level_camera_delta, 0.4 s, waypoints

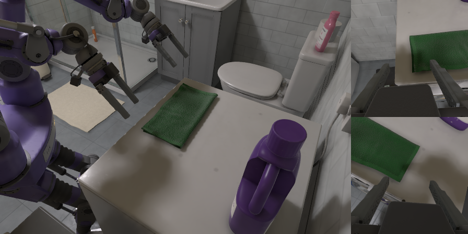R -132 470 553, 58 78 -24, -15 -18 -97, 80. L 20 471 840, 65 63 -42, -52 -3 -85, 80. Camera 1433, 1 68 73, 100 -1 0

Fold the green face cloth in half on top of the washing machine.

R497483501502500506500 L497484504504499505501
